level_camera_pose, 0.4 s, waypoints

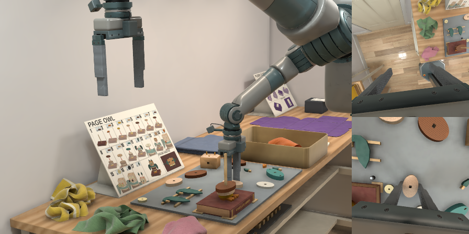R 191 655 1942, 0 100 0, 56 0 83, 51. L -137 197 1329, 0 100 0, 55 0 83, 128. Base. Camera 680, -1 20 98, 100 3 0
R548664736500600500556500583051 L466549582500600500555500583128 B500500500

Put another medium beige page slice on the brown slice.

R547653734500600500559500581041
